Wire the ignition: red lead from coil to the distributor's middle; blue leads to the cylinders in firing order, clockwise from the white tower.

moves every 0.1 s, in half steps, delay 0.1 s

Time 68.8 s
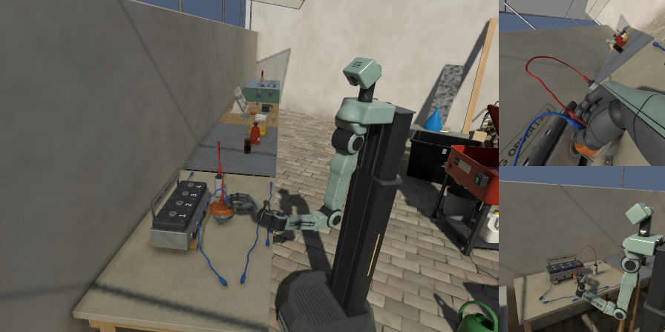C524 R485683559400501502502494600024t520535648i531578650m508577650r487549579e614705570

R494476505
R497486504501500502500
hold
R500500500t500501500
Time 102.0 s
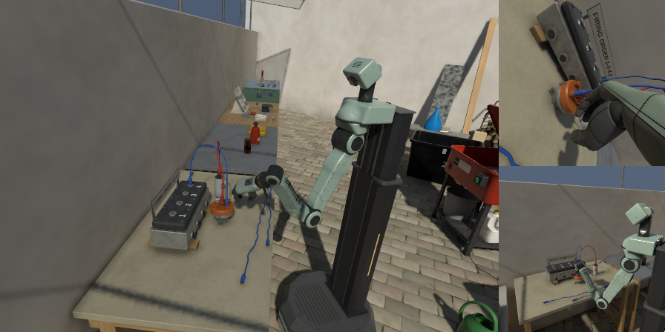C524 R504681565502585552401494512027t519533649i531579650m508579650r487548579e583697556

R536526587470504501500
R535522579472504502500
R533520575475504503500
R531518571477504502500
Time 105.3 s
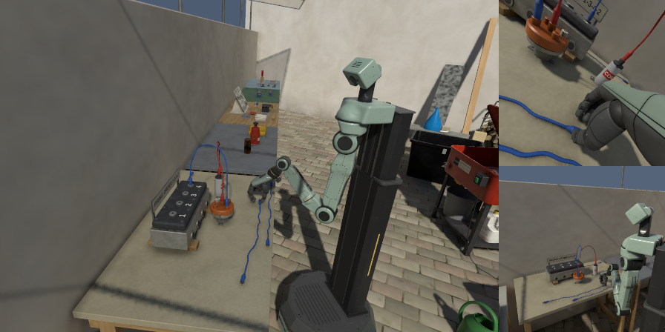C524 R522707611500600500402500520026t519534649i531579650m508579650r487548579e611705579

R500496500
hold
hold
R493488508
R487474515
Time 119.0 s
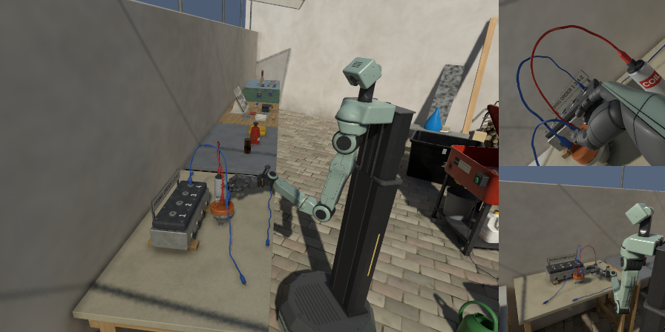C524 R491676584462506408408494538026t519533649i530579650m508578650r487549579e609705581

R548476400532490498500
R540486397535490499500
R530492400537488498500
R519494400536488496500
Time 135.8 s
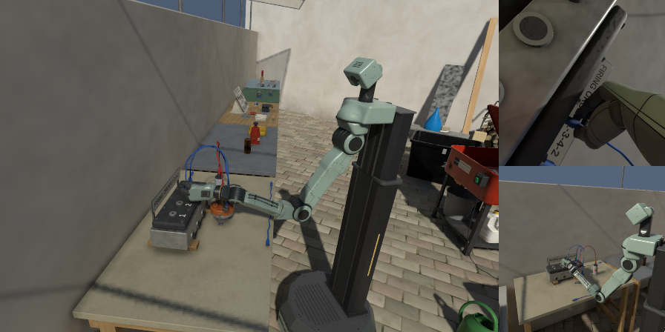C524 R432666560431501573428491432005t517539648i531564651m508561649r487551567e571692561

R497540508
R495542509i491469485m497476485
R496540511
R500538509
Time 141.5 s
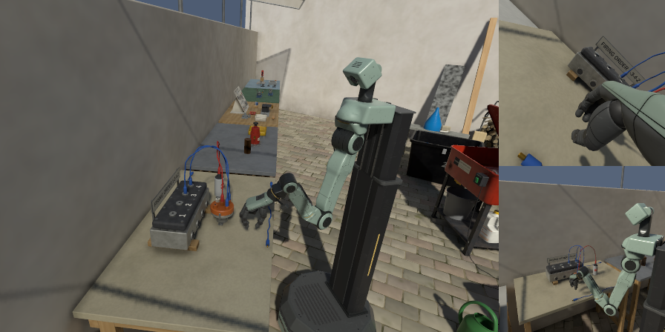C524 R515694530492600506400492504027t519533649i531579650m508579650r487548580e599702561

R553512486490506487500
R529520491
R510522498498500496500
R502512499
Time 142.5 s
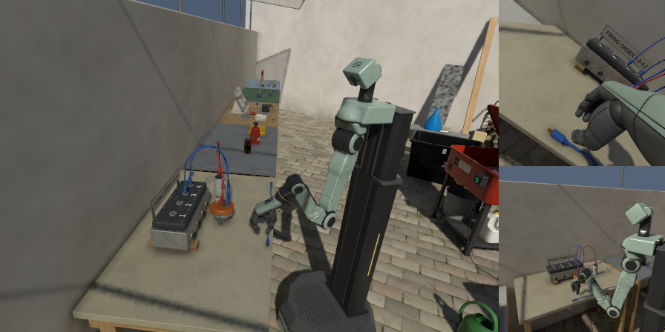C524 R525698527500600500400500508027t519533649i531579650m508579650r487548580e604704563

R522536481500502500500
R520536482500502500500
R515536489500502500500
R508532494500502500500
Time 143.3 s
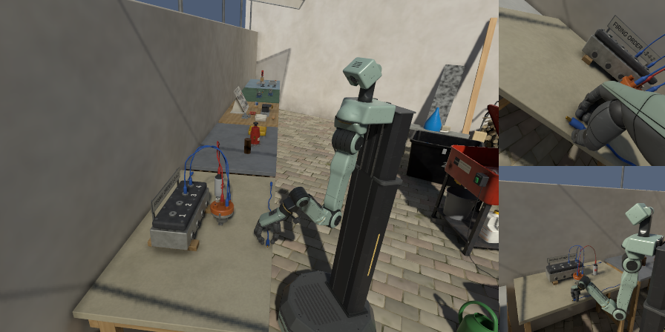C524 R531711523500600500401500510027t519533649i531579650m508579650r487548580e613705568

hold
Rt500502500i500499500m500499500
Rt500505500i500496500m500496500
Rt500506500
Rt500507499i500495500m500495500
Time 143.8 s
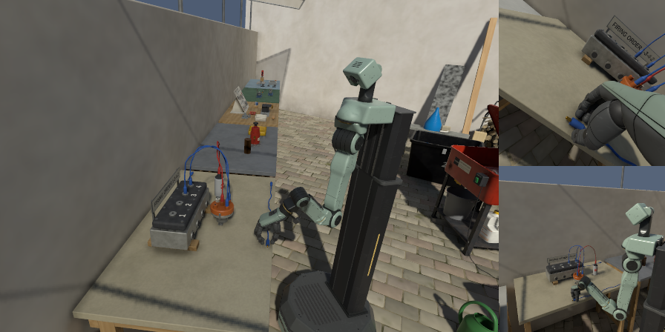C524 R531711523500600500401500511024t519534649i531577650m508577650r487548580e614705568

Rt500508499i500495500m500495500
Ri500495500
Ri500494500m500495500
Rt500509499i500494500m500495500
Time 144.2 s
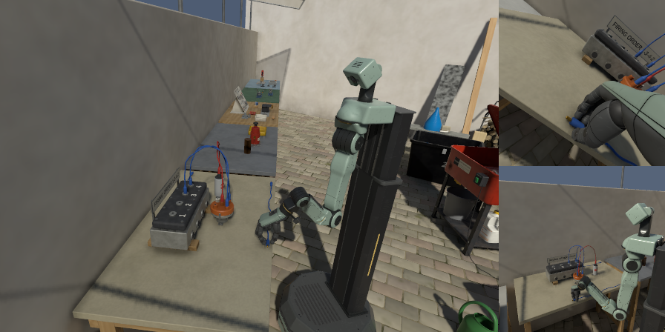C524 R531711523500600500401500510017t519535650i531572650m508571650r487548580e613705568

Ri500494500m500495500
Rt501507499i500493499m500499500
Rt501508498i499497499m500499499
Rt501513496i499496498m500497498r500500498
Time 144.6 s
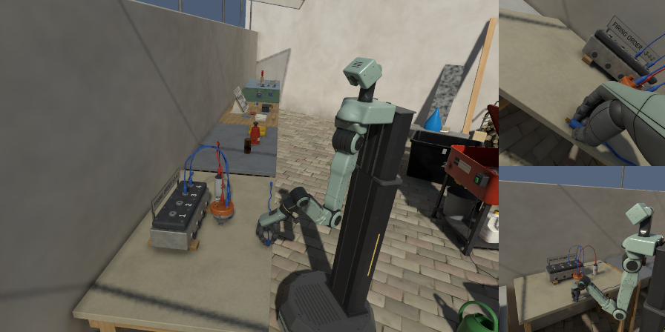C524 R531711523500600500401500510013t519536650i531567651m508568650r487548580e613705568

Rt502518495i498495498m499494498r500500496
Rt501513497i499496499m500497499
Rt501512497r500500496
Rt501513497
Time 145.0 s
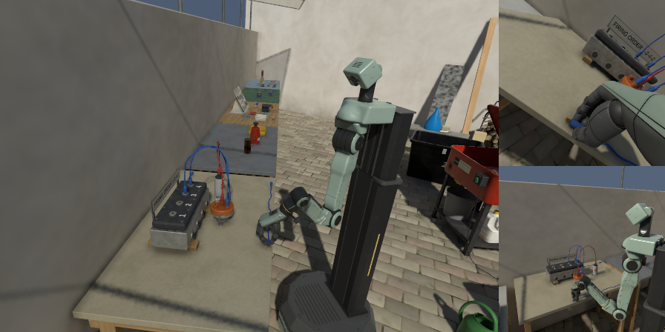C524 R531711522500600500401500510012t519537650i531567650m508567650r487548576e613705568

Rt502514496i499496498m499496498r500501497
hold
Rt502516496i499495498r500501497
R498500501
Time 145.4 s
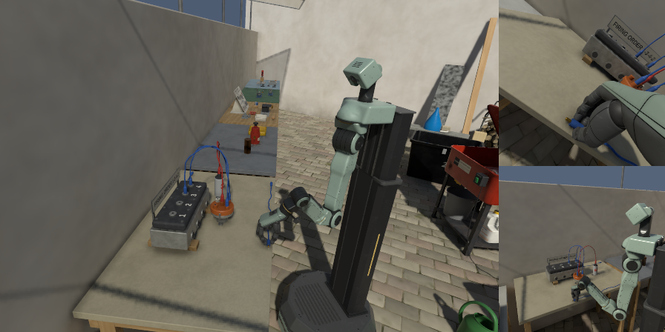C524 R531711522501600500401501510012t519537649i530567650m508567649r487549573e613705568

R497478499501500502500r500501498
R496450495503498505500i499494498m500495498r500501500
R493426481506494513500t502515496i499492497m500493497
R488414466509492520500t502516495
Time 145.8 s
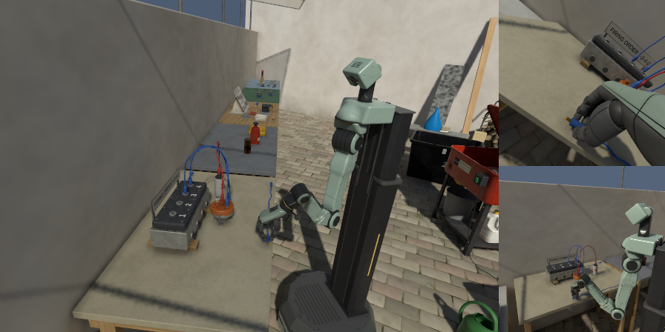C524 R530704522498600502400497509011t519538649i531568650m508568650r487550571e611705566

R484410452511490524500t502517495m500492496r500500499
R481412445511488524500t502518495i498492497
R477414442511490524500t502519494i498491497m499491496
R476416440511490524500t502520494r500501499
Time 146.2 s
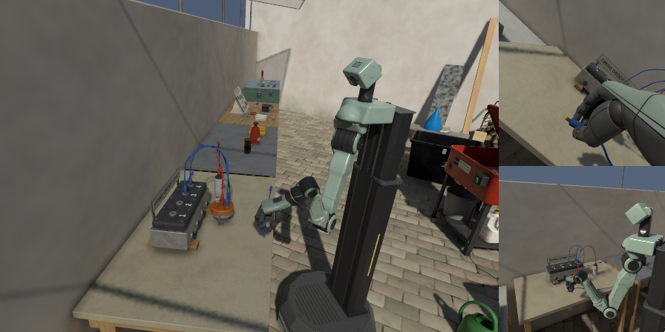C524 R526684511480598508402480501010t519539649i531567650m509568650r487550570e602702553

R476418440511490524500t502521493i498490496m499490495
R476420440509488524500t503522493r500501498
R476420439510488526500
R476420439510490526500
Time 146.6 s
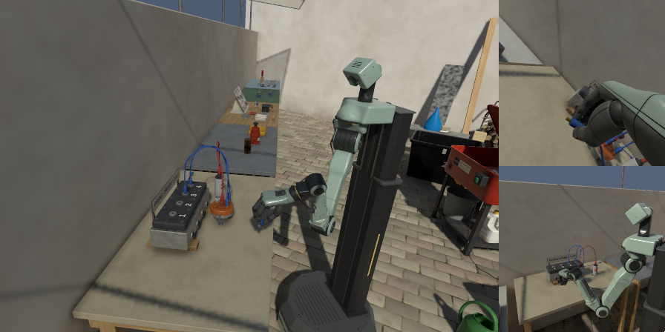C524 R520665498461591514408462491010t519539649i532567650m508568650r487552568e596696539

R475420437510490526500
R475424437509488524500
R475424437509488524500
R476422439510488526500
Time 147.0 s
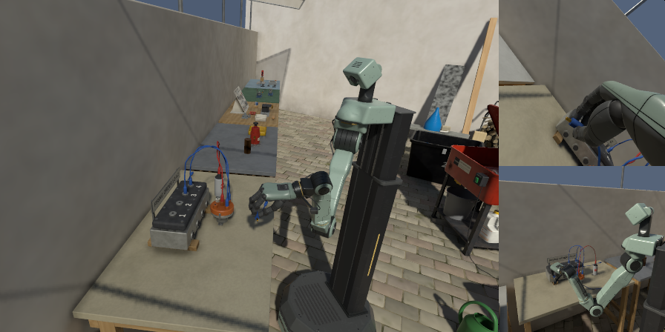C524 R514648484444581517417447480010t519539649i532567650m508568650r487552568e593690526

R476422439510488526500
R475424437510488526500
R473424438510490526500
R473424438510490526500
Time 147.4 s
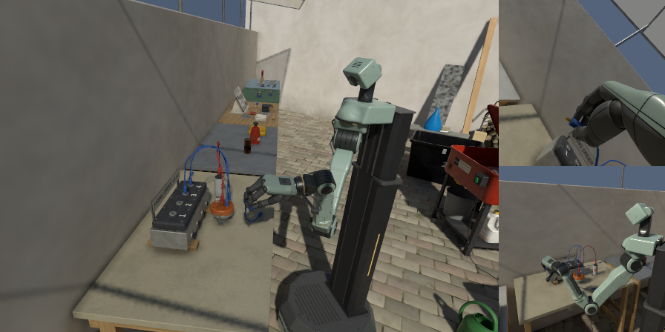C524 R507630470428567518431435469010t519539649i532567650m508568650r487552568e590682516

R474424439510488526500
R474424439510486526500
R474426439509488524500
R473424438509488524500
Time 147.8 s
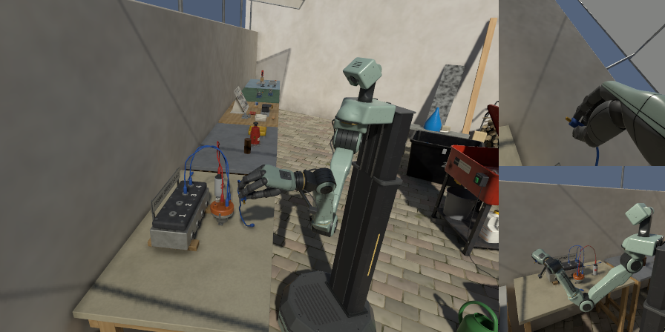C524 R501612457416551517447426458010t519539649i532567650m508568650r487552568e587675508

R473424438512488525500
R471426438512488525500
R469426439511488524500
R468426442512488521500
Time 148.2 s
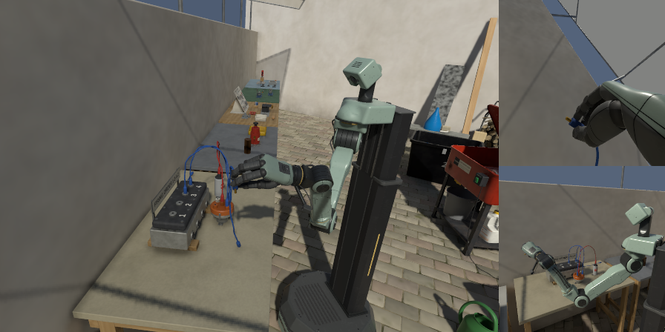C524 R495595443407534514464422448010t519539649i532567650m508568650r487552568e583666502

R470430446512490516500
R472438454510492513500
R474450464511494508500
R476462473508494503500
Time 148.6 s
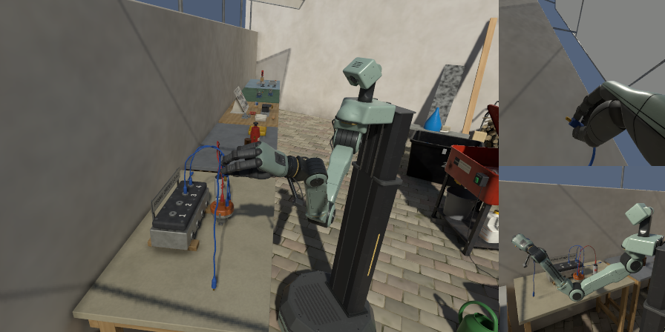C524 R489580431403522512475424440010t519539649i532567650m508568650r487552568e578654496

R485480487505496502500
hold
hold
hold
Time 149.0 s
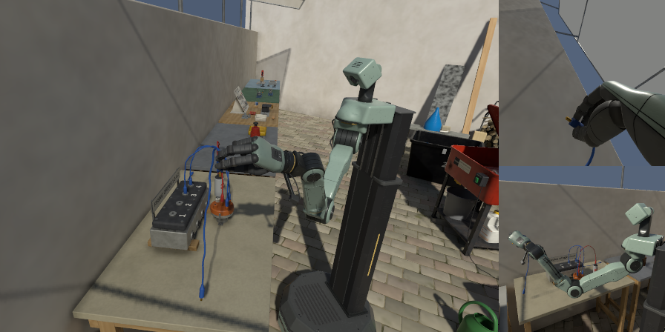C524 R486576428403521511477426437010t519539649i532567650m508568650r487552568e575649494

hold
hold
hold
hold
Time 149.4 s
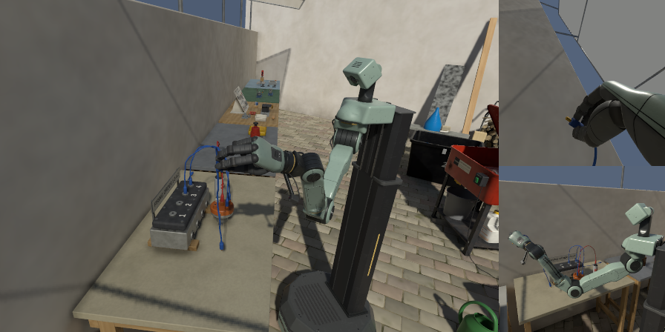C524 R486576428403521510478426437010t519539649i532567650m508568650r487552568e575649494

R500514520505500497500
R501534539512500497500
R504556556519502493500
R507570563524504489500
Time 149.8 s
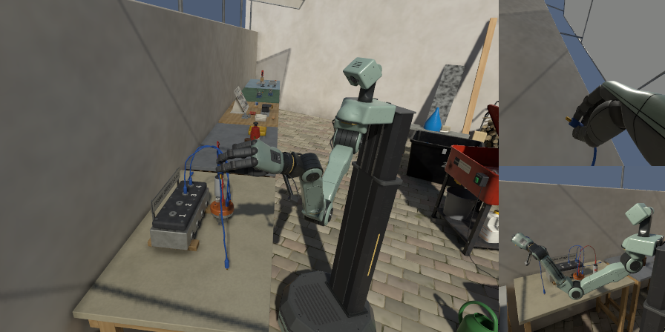C524 R486581434403522512476430432010t519539649i532567650m508568650r487552568e575653496

R513576565527506483500
R515578566530508479500
R514578567531508477500
R512576567531508477500
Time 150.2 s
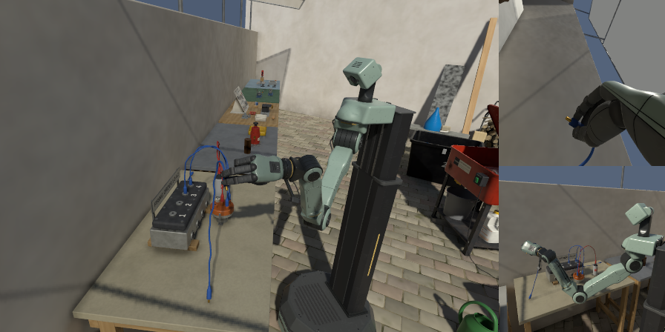C524 R489598449407530521466449421010t519539649i532567650m508568650r487552568e577663503

R509574566532510474500t503522493i497489496m499489495
R507574567532510474500
R505572571531512477500
R502572574529514477500
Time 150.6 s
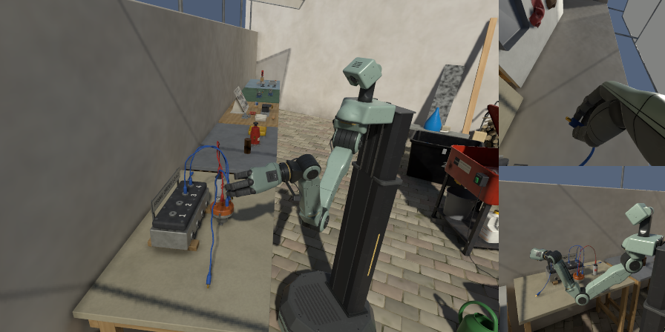C524 R491615464414539534455476414010t519539649i531567650m508568650r487552568e577669508

R499570578528516480500
R496570581527516483500
R493568583524520486500
R487566586521526492500
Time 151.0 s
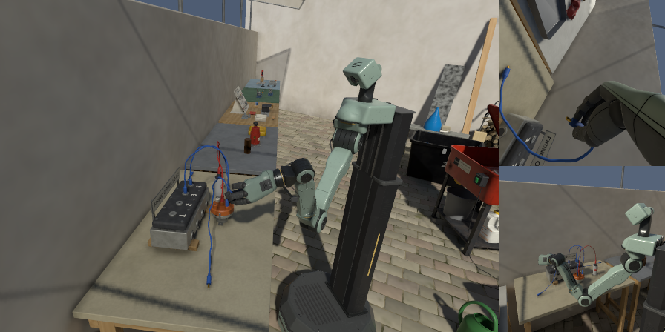C524 R491631482424540551444500417010t519539649i531567650m508568650r487552568e577675515

R483562585517528499500
R479558587517530503500
R474554590514532507500
R470552591513534509500
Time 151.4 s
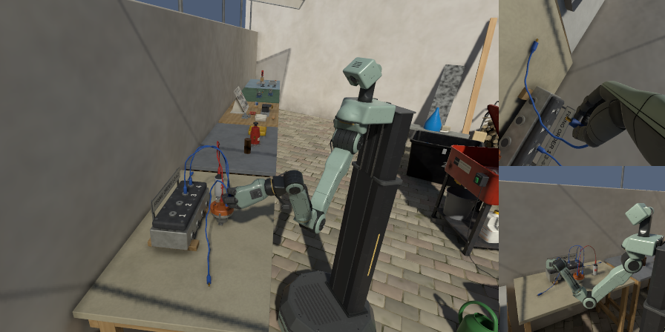C524 R487644502438533571428510432010t519539649i531567650m508568650r487552568e579682524

R466546593514534511500
R464542592514534511500
R459540592512534512500
R458540593512534512500
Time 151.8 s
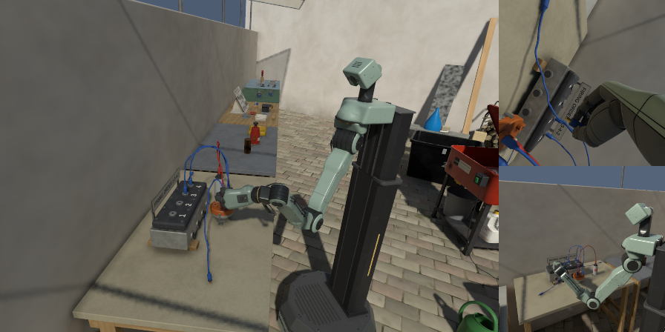C524 R481653523456521587412510454010t519539649i531567650m508568650r487552568e579688533

R458544595514532511500
R459546592514532511500
R460548589512532512500
R463552581512530512500
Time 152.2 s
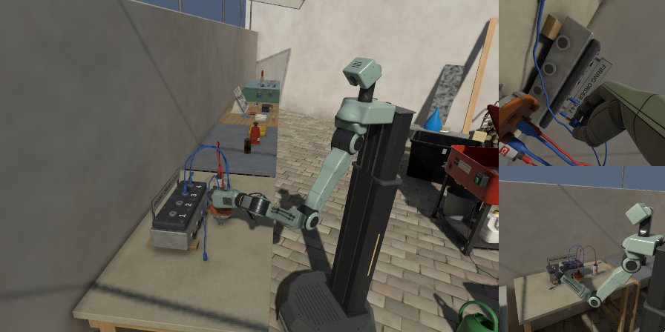C524 R472662545479509597402505478010t519539649i531567650m508568650r487552568e576689540

R470554563511526510500
R478552543508522507500
R488542521504512505500
R496534506501504502500
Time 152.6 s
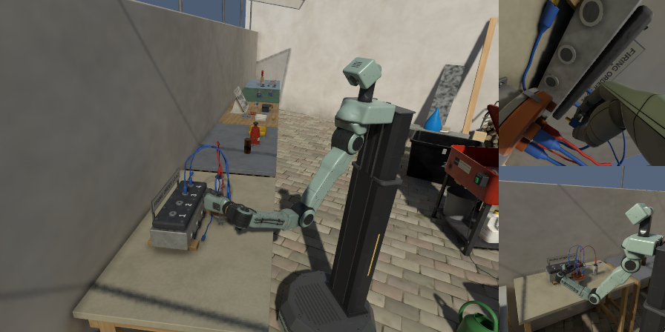C524 R467673557498501600400499498010t519539649i531567650m508568650r487552568e571688544

R502520499
hold
R499500498
hold
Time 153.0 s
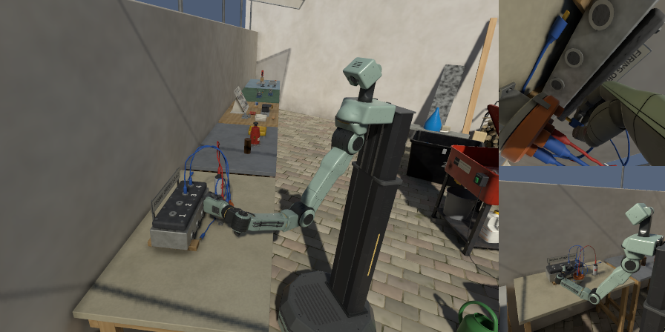C524 R467677557498501600400499498010t519539649i531567650m508568650r487552568e571688544

hold
hold
hold
R498508501501500502500
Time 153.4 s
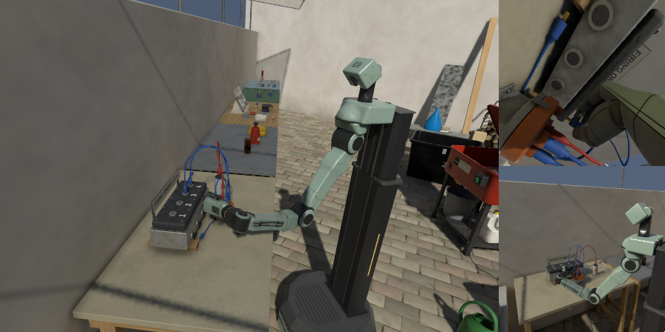C524 R467677557498501600400499498010t519539649i531567650m508568650r487552568e571688544

R496516502502500504500
R498518501
R500512500
R500508500
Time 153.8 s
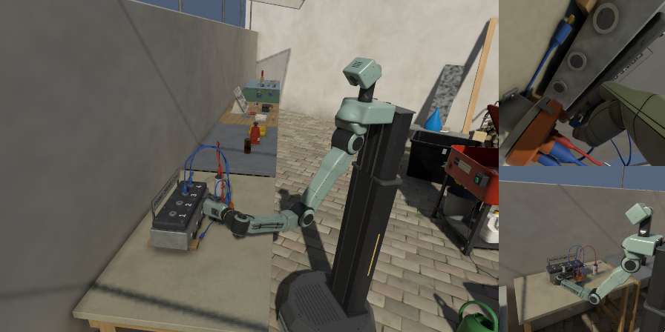C524 R467680557498500600400497498010t519539649i531567650m508568650r487552568e571688544

R500506500
R500506500t503521494m499488494
R500508500
hold
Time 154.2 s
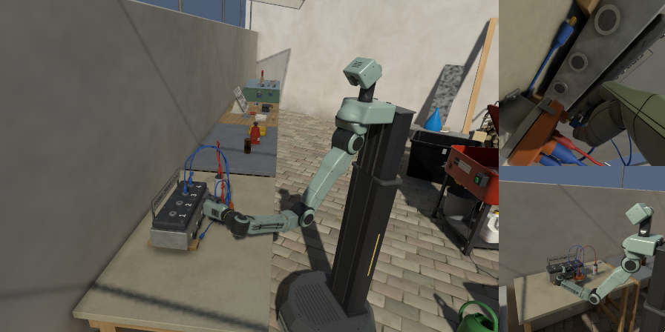C524 R467680557498500600400497498010t518538649i531567650m508568650r487552568e571688544

hold
hold
R500496500
R501488502
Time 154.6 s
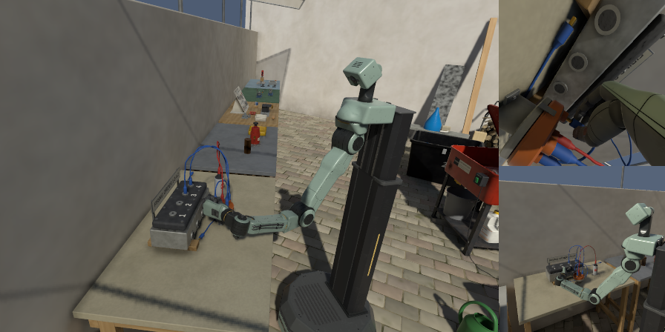C524 R467680557498500600400497498010t518538649i531567650m509568650r487552568e571688544

hold
R500494500
hold
hold
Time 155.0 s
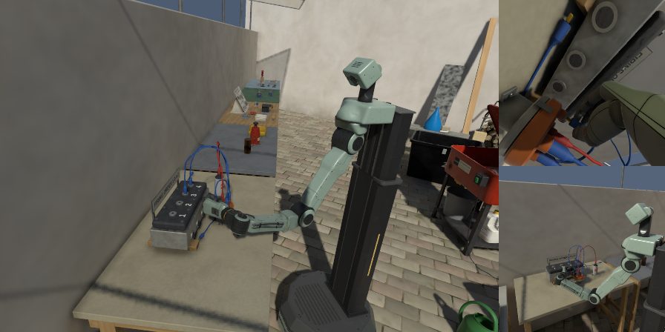C524 R467679558498500600400497498010t519538649i531567650m509568649r487552568e571688544

hold
R498500501
R498500501
R497504499
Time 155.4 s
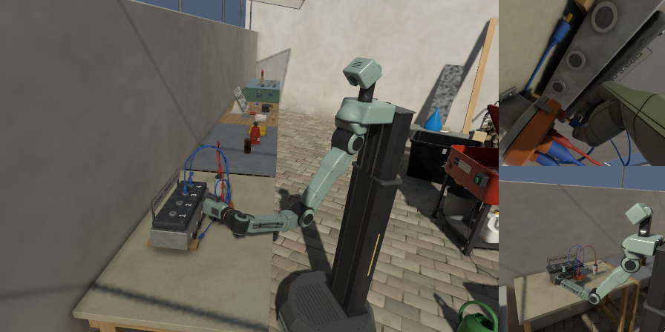C524 R466679558498500600400497498010t519538649i531567650m509568649r487552568e571688544

R497508499
R500508500
R501508502
R501508502
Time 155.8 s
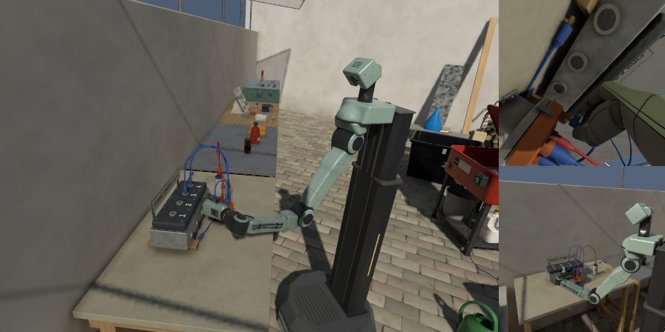C524 R466681558498500600400497498010t519538649i531567650m509568649r487552568e571688544

R500506500
hold
hold
hold
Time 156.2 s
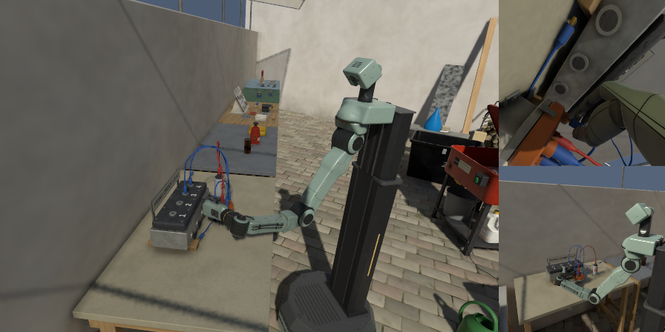C524 R466681558498500600400497498010t519538649i531567650m509568649r487552568e571688544

R502508499t505532488i497486494m498484491
R504516498t506540483i496482492m498480489
R502524499t507541483i496481492
R502530499t507540483m500480489
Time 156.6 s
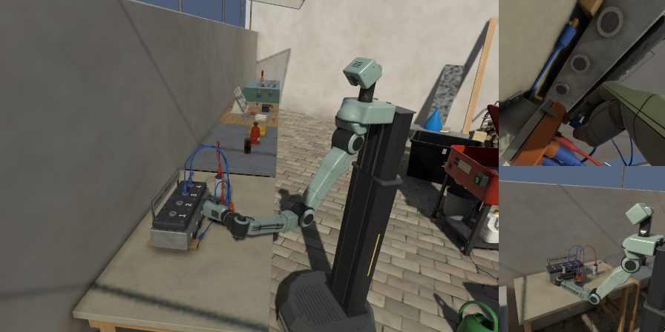C524 R467682557498500600400497498009t518539649i530567650m505566649r487552568e571688544

R500522500t508541482
R501516502497500499500t508542481m503484491
hold
R501516502
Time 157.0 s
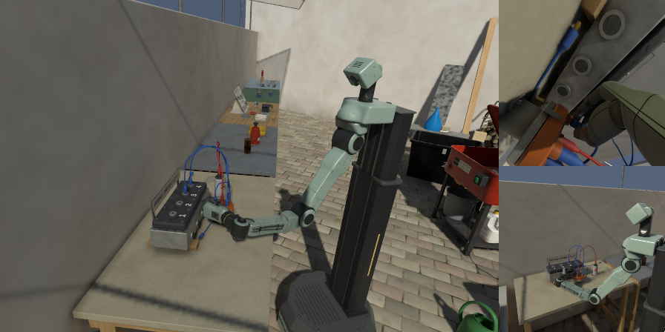C524 R467683557498500600400496498009t516540649i531567650m508568649r487552568e571688545

hold
hold
R503522501
R504528503t509543480i496479491m496480490
hold
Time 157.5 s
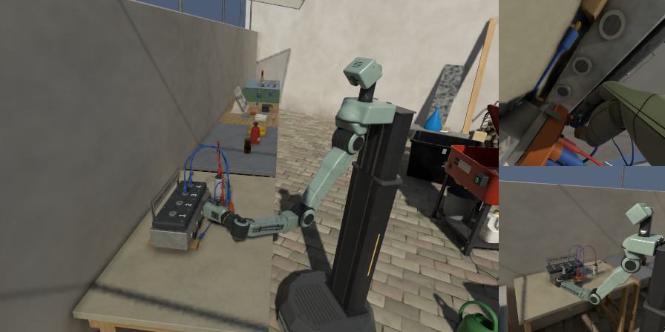C524 R466684557498500600400495498009t515540649i531567650m511569649r487552568e571688545

R504520503t510543480
Ri493480491
hold
hold
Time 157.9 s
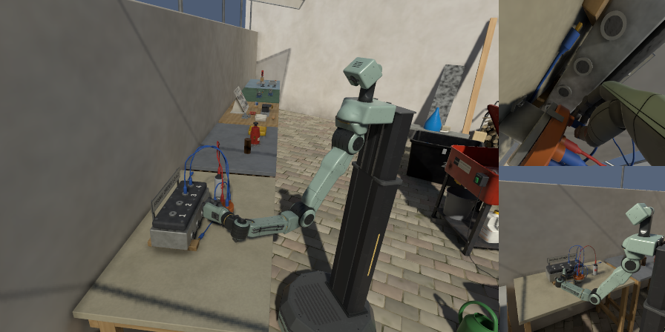C524 R466684558498500600400495498008t515540649i534567650m512569650r487552568e572689545

R503516501
R503514501t510541481
R503510501t509538483i495482492m495482491
R503506501t509536485i495483493m495483492
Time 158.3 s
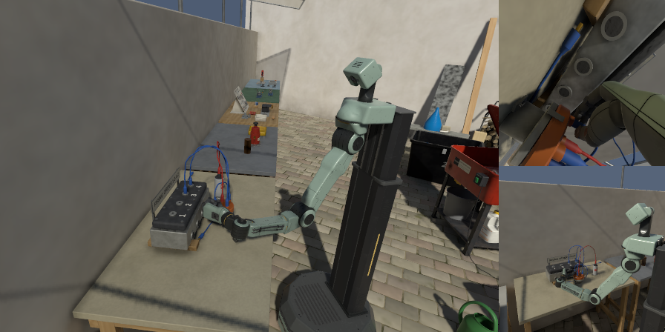C524 R467685558498500600400495498009t515540649i532567650m512569650r487552568e572689545

R503500501t508534486m495484492
R503494501t508533487i497484493m496484493
R503492501t508532488
Rt507531488m499485493
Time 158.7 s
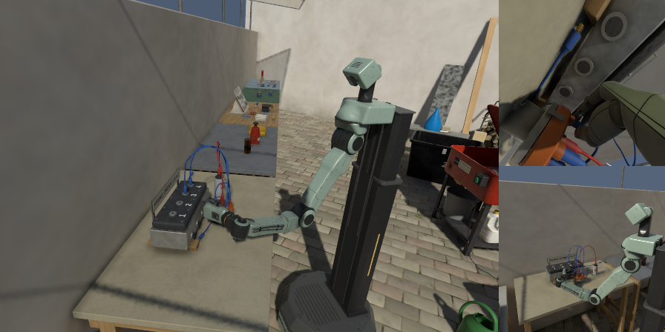C524 R467685558498501600400497498009t515540649i531568650m508569650r487552568e572689545

Ri496484494
hold
Rt503523492i497488495m498489495
R500498500t501508498i500496498m499496498
R500500500t500499500i501500500m499500500
Ri501501500m500501500
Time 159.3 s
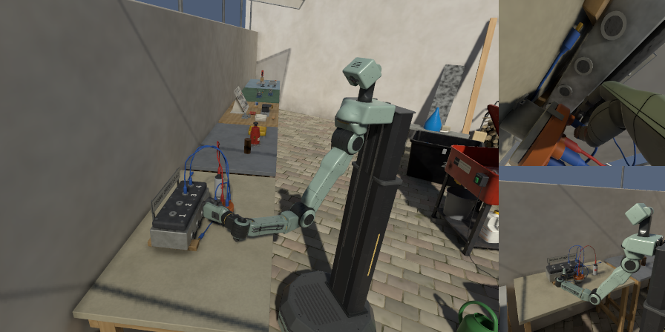C524 R467684558498501600400497498010t516540649i531569650m508569650r487552568e572689545

R501500497
R502496477t500500499i500501500m501501500
R501490455t500498500i500503500m501503500
R500476445494500501500t501495500i499507500m500506500r500499503
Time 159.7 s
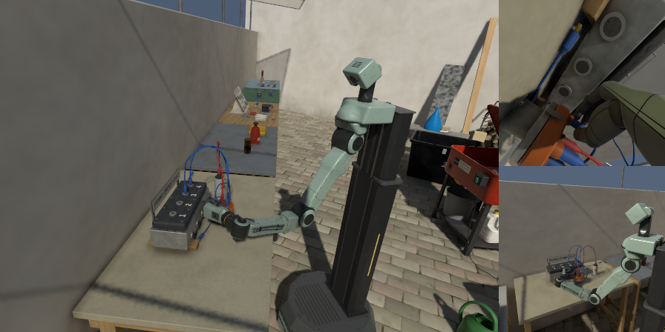C524 R467684556498501600400497498013t516538649i532571651m509571651r487552568e571688544

R500462449484502503500t502494500i499508499m499507499r500497507
R502460462474504506500t502497500r500497508
R501466475468504506500t502499500r500499507
R502472481463504506500r500500505
